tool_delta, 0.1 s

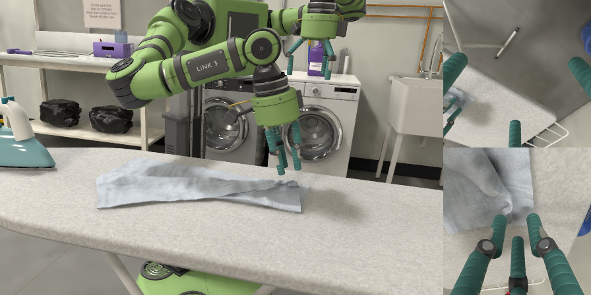R 139 248 662, 28 96 -2, -17 7 98, 25. L 231 105 906, 0 100 0, 64 0 77, 102. Camera 1177, 1 31 95, 100 -4 0

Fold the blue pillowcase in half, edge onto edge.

R497476480497511513492 L500500500
